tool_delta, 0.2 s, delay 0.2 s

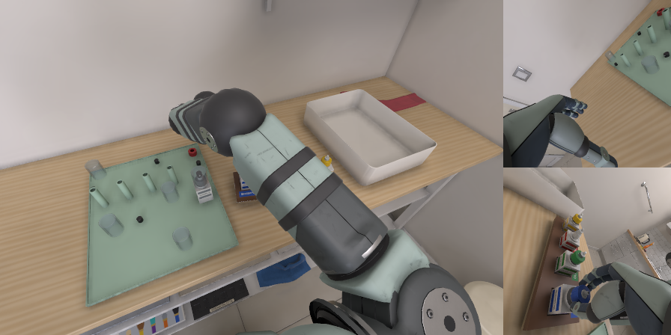R -12 494 435, 0 100 -1, 88 0 -47, 25, tips 12 19 104, 20 57 106, 4 57 105, -9 36 47. L -493 395 82, 0 100 0, 54 0 -84, 81, tips 13 10 103, 18 -89 104, 3 -89 105, -11 -90 102. Base. Head -33 48. Camera 598, 0 75 66, 100 0 0

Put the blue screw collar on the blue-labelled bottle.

R500500500500499411513t500494500i500507500m500507500r500499504 L500501500500500500500 B500500500
